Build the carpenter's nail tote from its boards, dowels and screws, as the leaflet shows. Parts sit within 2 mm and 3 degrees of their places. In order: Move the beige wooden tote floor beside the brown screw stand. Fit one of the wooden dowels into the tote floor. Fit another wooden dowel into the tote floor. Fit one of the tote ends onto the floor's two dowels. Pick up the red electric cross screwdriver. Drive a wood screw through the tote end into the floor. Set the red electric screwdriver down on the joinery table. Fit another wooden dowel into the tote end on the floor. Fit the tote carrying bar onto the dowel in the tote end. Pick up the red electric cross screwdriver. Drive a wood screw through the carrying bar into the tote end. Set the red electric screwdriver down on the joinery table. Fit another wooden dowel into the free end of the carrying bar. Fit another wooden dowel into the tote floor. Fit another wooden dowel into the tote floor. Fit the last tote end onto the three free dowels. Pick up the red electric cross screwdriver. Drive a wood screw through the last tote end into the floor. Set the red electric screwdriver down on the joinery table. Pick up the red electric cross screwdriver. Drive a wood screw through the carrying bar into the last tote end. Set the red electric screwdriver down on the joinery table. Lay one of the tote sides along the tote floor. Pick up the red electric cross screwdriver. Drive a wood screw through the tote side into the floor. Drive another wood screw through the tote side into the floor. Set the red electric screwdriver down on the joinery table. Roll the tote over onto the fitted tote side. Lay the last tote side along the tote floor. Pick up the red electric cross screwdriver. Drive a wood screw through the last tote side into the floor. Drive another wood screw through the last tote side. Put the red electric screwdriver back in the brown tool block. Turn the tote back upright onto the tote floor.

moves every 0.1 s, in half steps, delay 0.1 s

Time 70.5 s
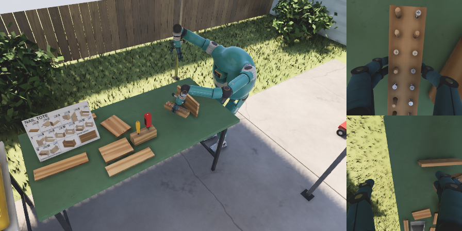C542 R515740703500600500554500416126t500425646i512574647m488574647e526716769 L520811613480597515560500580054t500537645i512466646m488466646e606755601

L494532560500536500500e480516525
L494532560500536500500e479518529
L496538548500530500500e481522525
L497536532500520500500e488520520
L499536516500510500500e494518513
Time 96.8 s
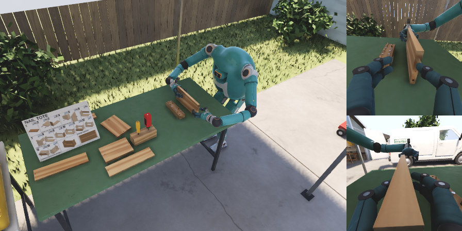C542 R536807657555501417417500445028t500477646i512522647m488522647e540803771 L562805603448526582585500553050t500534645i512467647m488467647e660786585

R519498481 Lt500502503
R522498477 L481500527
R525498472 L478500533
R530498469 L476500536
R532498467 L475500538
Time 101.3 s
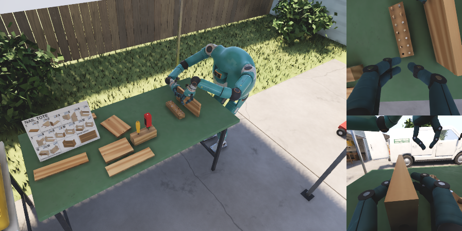C542 R535807658555501416416500445029t500477646i512522647m488522647e540803772 L534794609478597506594520527013t500516645i512485646m488486646e618750590

L465570516465504490500
L465572516463504492500
L467570517465504492500
L471558513471502493500
L480544509478502496500
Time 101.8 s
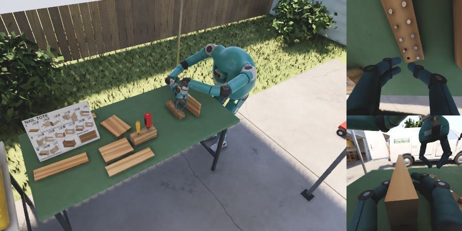C542 R534807658555501416416500445029t500477646i512522647m488522647e540803772 L525812613487596476597518518013t500516645i512485646m488486646e604754604

L489524504488502498500
L498508502496500499500
hold
hold
L499510504502502500500e500498500
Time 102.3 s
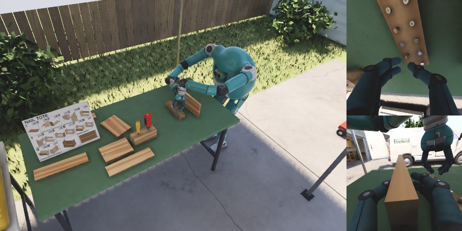C542 R535807658555501416416500445029t500477646i512522647m488522647e540803772 L524815613488595470597518517013t500516645i512485646m488486646e601756606

L499520506502504498500
L499522506502504498500
L501520504
L500516502
L500516500
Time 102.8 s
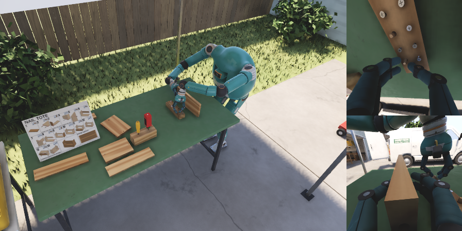C542 R535807658555501416416500445029t500477646i512522647m488522647e540803772 L524819614488595472597517515013t500516645i512485646m488486646e601757607

hold
Lt500501501
hold
Lt500502502
Lt500503502
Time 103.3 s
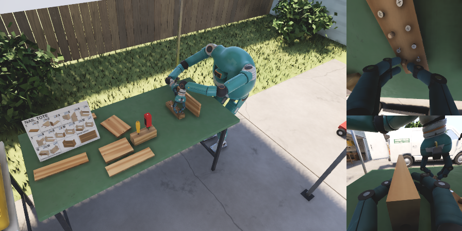C542 R535807658555501416416500445029t500477646i512522647m488522647e540803772 L524820614488595472597517515012t500514644i512485646m488486646e601757607

hold
Lt500503502
L498512500t500498501i500504500m500504500
Lt500497501
Lt500497501i500504500m500504500
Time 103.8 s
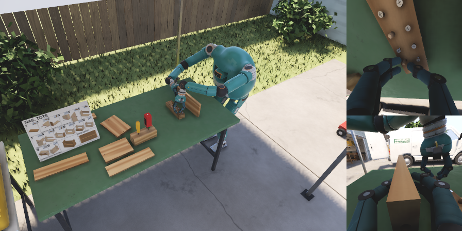C542 R535807658555501416416500445029t500477646i512522647m488522647e540803772 L524820614488595472597517515008t500513645i512488646m488488646e601757607

Lt500497501i500504500m500505500
Lt500497501i500504500
Lt500497501i500504500m500505500
Lt500501501i500501500m500501500
Lt500498499i500503499m500501499
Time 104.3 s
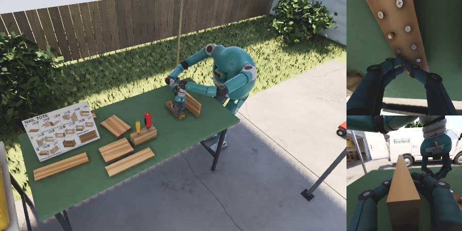C542 R535807658555501416416500445029t500477646i512522647m488522647e540803772 L524820614488595472597517515000t500509645i512490647m488493647e601757607

Lt500497498i500504498m500502498
Lt500496499m500503499
Li500504499
Lt500497499
hold
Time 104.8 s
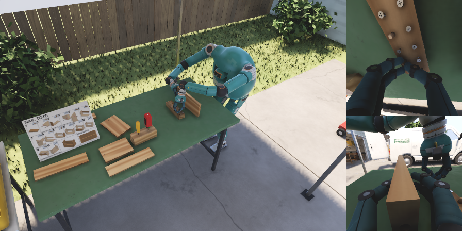C542 R535807658555501416416500445029t500477646i512522647m488522647e540803772 L524820614487595472597517515000t500508645i512491646m488496645e601758607

hold
hold
hold
hold
L500504500
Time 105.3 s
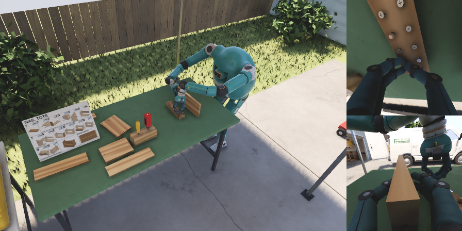C542 R535807658555501416416500445029t500477646i512522647m488522647e540803772 L524820614487595472597517515000t500508644i512491646m488496645e601758607

L500496500
L500490500
L498482500
L500480500t500499500i500503499m500499501
L500482500
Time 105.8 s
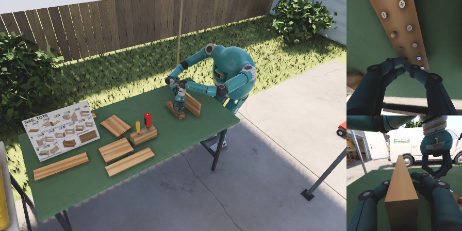C542 R534807658555501416416500445029t500477646i512522647m488522647e540803772 L524817614487595472597517515000t500508645i512490647m488496646e601756606

L500482500m500499500
L500478500t500497499i500504499
L500476500
L500474498
L500484498
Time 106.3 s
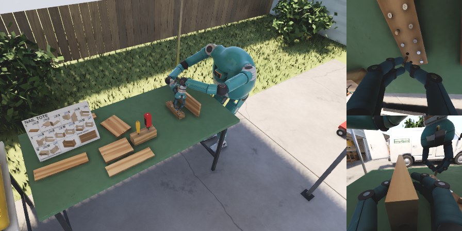C542 R534807658555501416416500445029t500477646i512522647m488522647e540803772 L524810614487595472597517515000t500508645i512491647m488495646e601753606

hold
hold
L500500500
L500500498502500500500
R502508498500496500500 L504494487511498506500
R507516495498492500500 L507488473524496514500
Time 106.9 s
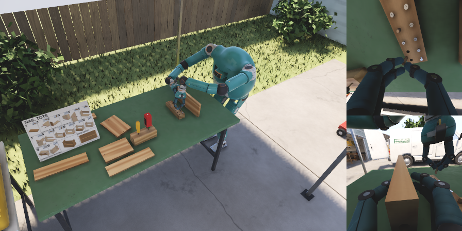C542 R535808658556501417417500444028t500477646i512522647m488522647e540803771 L524809613486596475597518516000t500508645i512491647m488495646e603753604

R509520493498492498500 L510484465530496517500
R507518495500492498500 L510484463531496518500e555504449
R502510498500494500500 L510486465531496520500
L512488467531496520500
R500500500 L517490470533494520500
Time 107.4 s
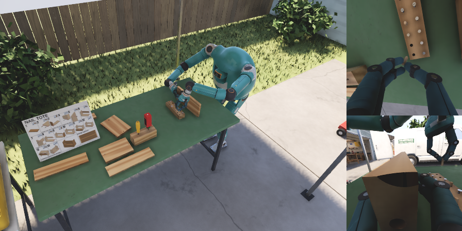C542 R536811657560500420420500440028t500477646i512522647m488522647e541804767 L526805604469595501592529527000t500508645i512491647m488495646e618755591

L521494473533494518500
L525498474531496518500
L530502477531496520500
L536508482531494520500
L541512485531494518500
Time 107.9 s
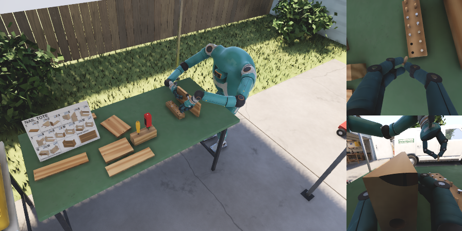C542 R536811657560500420420500440028t500477646i512522647m488522647e541804767 L534805599452584526584535541000t500508645i512491647m488495646e636763583

L543514487531496518500
L542516489531496520500
L542518493531496520500
L545520496531496518500e569536498
L555526497530496517500
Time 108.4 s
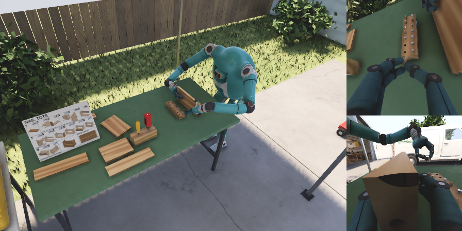C542 R536811657560500420420500440028t500477646i512522647m488522647e541804767 L545808597438564545576535555000t500508645i512491647m488495646e655774581

L565534501530496517500
L574540505530496517500
L578544509531494518500
L577546513533494520500
L577548513531496520500
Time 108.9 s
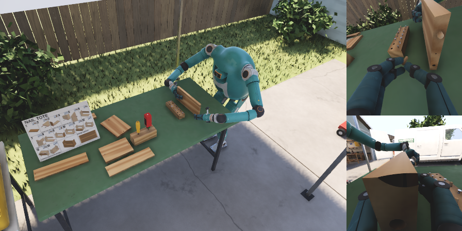C542 R536811657560500420420500440028t500477646i512522647m488522647e540804767 L564818599426538556567530567000t500508645i512491647m488495646e678788587

L573546510530496517500
L563542511528496517500
L534536516518498511500
L507530517
L496518511
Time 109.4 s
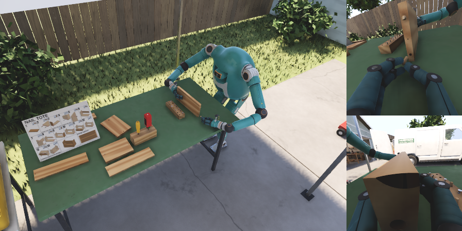C542 R536811657560500420420500440028t500477646i512522647m488522647e540804767 L577828603422517560562525574000t500508645i512491647m488495646e689802598

hold
hold
hold
L497500508e498496498
L493498515502500500500e498498500
L491498519e498502502
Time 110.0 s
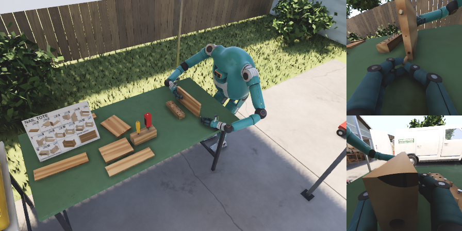C542 R536811657560500420420500440028t500477646i512522647m488522647e541804767 L576829604422518560562525574000t500508645i512491647m488495646e688802598

L493500519502500500500
L496498511
hold
L500500500
hold
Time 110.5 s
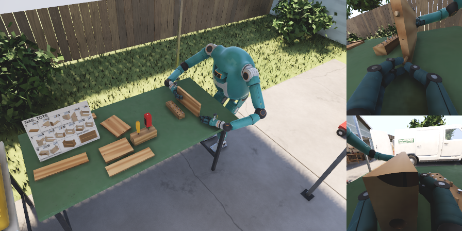C542 R536811657560500420420500440028t500477646i512522647m488522647e541804767 L575829607422517560562524575000t500508645i512491647m488495646e688802599

hold
L498502502t500499500i500505498
L496502501
L495502503
L495502503
L497500504
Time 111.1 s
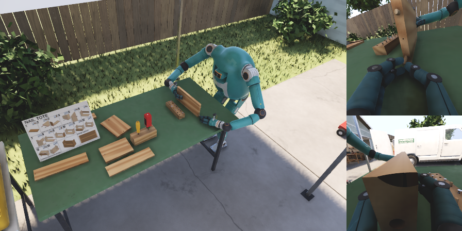C542 R536811657560500420420500440028t500477646i512522647m488522647e541804767 L574829608422517560562524575000t500509646i512491647m488495646e687803599

L497500504
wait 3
Li500502499
Lt500499500i500500501
Lt500502500i500498500m500498500
Lt500503500i500497500m500497500
Lt500505500i500496499m500495500
Lt500508500i500493500m500491501
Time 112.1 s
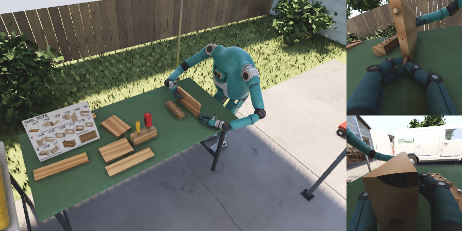C542 R536811657560500420420500440028t500477646i512522647m488522647e541804767 L573829609422517560562524575005t500512646i512488647m488492645e687803599

Lt500506500i500494500m500491501
Li500496500
hold
hold
Lm500499500
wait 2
L503500494t500508500i500492500m500492500
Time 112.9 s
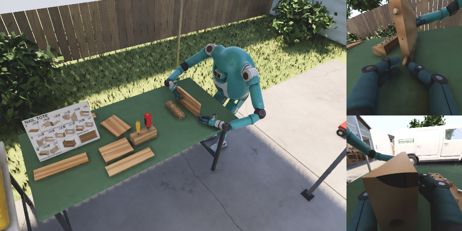C542 R536811657560500420420500440028t500477646i512522647m488522647e541804767 L573829609422517560562524575018t500518646i512483647m488483647e687803599

L506500491t500516500i500484500m500484500
L508500489
L510500490
L510498488
L506496487500502500500
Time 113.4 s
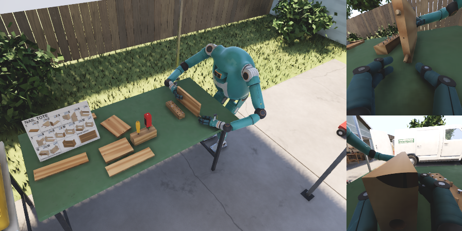C542 R536811657560500420420500440028t500477646i512522647m488522647e541804767 L575829606422517560562524575049t500534646i512467647m488468647e688802599

L498496486503506494500
L489496484506512487500
L483496483507516483500
L480496484507516481500
L478498484507516481500
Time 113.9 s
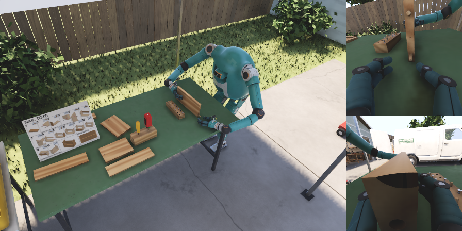C542 R536811657560500420420500440028t500477646i512522647m488522647e541804767 L573828602431521569572513568050t500534646i512467647m488467647e679798593

L480498486507516481500
L481498491507512485500
L485496495504508489500
L490498500501504494500
hold
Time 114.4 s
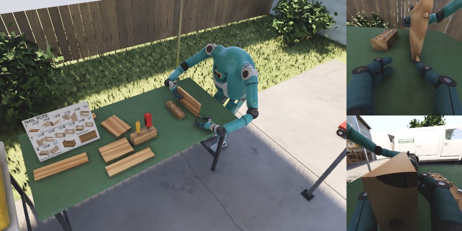C542 R536811657560500420420500440028t500477646i512522647m488522647e541804767 L569827600441526576579500561050t500534646i512467647m488467647e667795590

hold
L500500500500500500500
hold
R500500498 L497500504
L495502505
L495502503
L498500502
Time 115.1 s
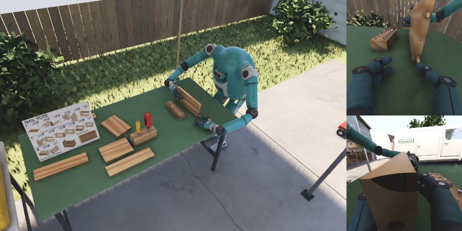C542 R536811657560500420420500440028t500477646i512522647m488522647e541804767 L568828600441526576579500561050t500534646i512467647m488467647e667795590

hold
hold
R505502495 L495500505
R508502489 L492500511
R511500486 L489500514
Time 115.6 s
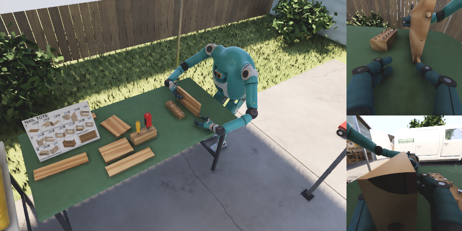C542 R536812656560500420420500440028t500477646i512522647m488522647e541804767 L567828601441526576579500561050t500534646i512467647m488467647e666795590

R513500482 L487500516
R518500481 L485500518t500501500
R522500477 L484500524t500502501e496500499
R525500474 L481498527t500503501
R527502472 L479498529t500505502
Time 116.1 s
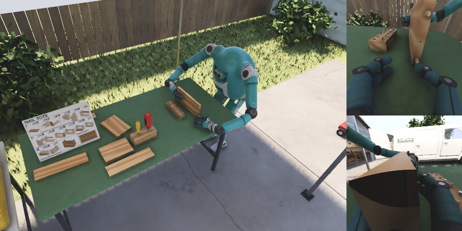C542 R537811655559501420420500441028t500477646i512522647m488522647e541804766 L566828602442527577580500561046t500530644i512467647m488467647e665795590

R532502469 L474498532t500506503
R534502465 L474498534t500507503
R534502465 L476498532t500508504
L476498532
R536502470 Lt500509505
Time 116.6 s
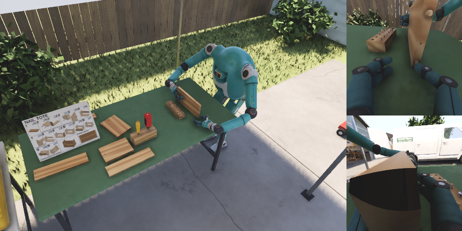C542 R537811654559502419419500441028t500477646i512522647m488522647e540804765 L566828603443527577580500560046t500530643i512467647m488467647e664795590

Lt500510505
Lt500511505
Lt500512504
R533504471 L476500532t500512504
R530504477 L481500527t500513504
R525502482 L486500520t500513504
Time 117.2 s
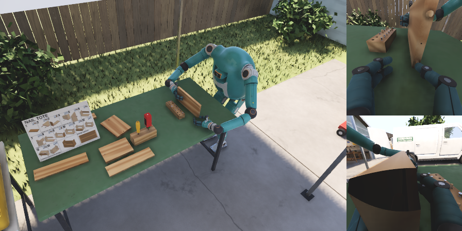C542 R537811654559502419419500441028t500477646i512522647m488522647e540804765 L566828603443527577580500559048t500532645i512467647m488467647e664795590

R520502487 L491500515
R515502492e503502496 L496500510t500512503
R509500497 L501500504t500510502
R504498503 L504500501t500506501
R502498502 L502502500t500502500
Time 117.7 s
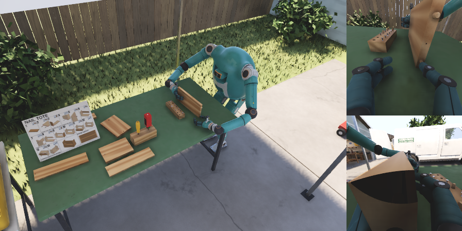C542 R538812655560500420420500440028t500477646i512522647m488522647e540804766 L567827602442526577580500560058t500543648i512467647m488467647e665795590

Lt500499499
Lt500497498
Lt500496498
Lt500495498
Lt500495499
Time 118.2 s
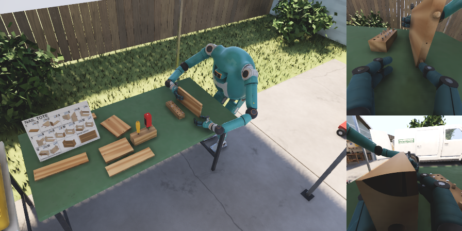C542 R538811655560500420420500440028t500477646i512522647m488522647e541804766 L567828602441526576579500561055t500539646i512467647m488467647e666795590

Lt500495499
Lt500496499
Lt500496499
hold
hold
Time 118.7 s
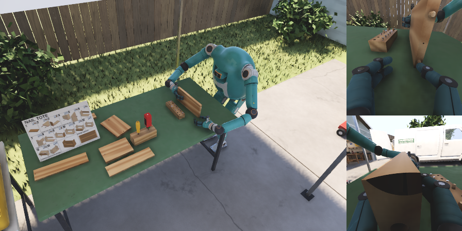C542 R538811655560500420420500440028t500477646i512522647m488522647e541804766 L567828602441526576579500561050t500534645i512467647m488467647e666795590

hold
hold
R498482500 L508486489
R498462502 L516468478t500500501
R498444502 L513440482t500501501
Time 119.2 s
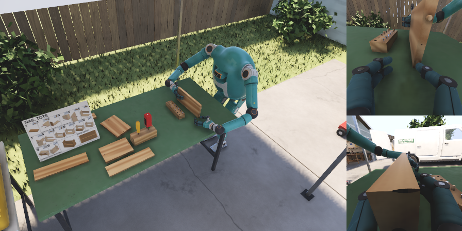C542 R538807655560500420420500440028t500477646i512522647m488522647e540803767 L568824600441526576579500561049t500533645i512467647m488467647e668793589

R497436504 L507418493
R497432504 L502402498e519452475
R501434506 L500398498
R516440515e487476528 L500398500
R534452524e495480542 L500404500
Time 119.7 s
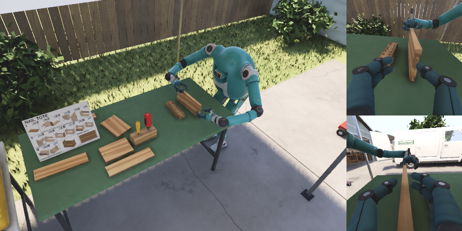C542 R539790657560500420420500440028t500477646i512522647m488522647e535796771 L569799599441526576579500561050t500534646i512467647m488467647e672782583

R557472536 L500424500
R568488542 L500450500
R559500536 L500476500
R540500527
R520500514 L500500500
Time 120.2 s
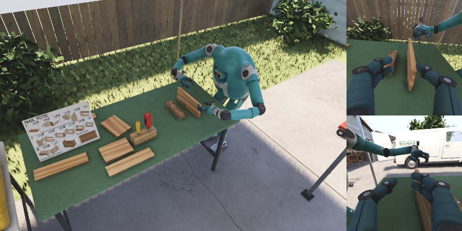C542 R553786666560500420420500440028t500477646i512522647m488522647e539796784 L569787599441526576579500561050t500534646i512467647m488467647e673776581

hold
hold
hold
B499498500
B498495500
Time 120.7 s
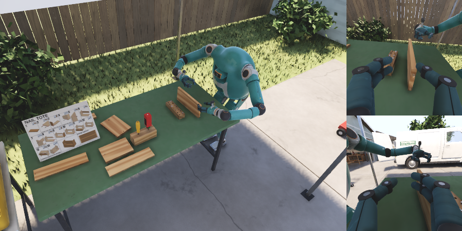C542 R554786667560500420420500440028t500477646i512522647m488522647e539796785 L569787599441526576579500561050t500534646i512467647m488467647e673777582

B497491500
B495488500
B494484500
B492481500
B491477501
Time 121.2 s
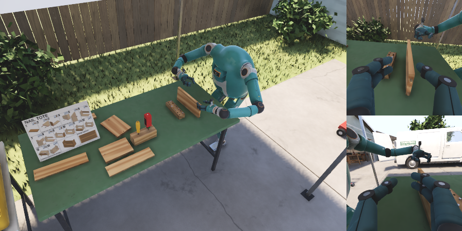C542 R552786674560500420420500440028t500477646i512522647m488522647e538796793 L567787607441526576579500561050t500534646i512467647m488467647e672777589

B490475501
B489472500
B488470500
B487467501
B487466501
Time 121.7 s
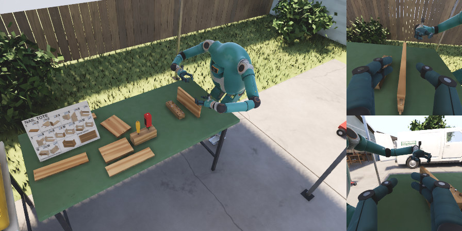C542 R549786691561500421421500439028t500477646i512522647m488522647e534796809 L564787623440526576579500562050t500534646i512467647m488467647e669777606

B486464500
B485463500
B485462501
B485461501
B485461500
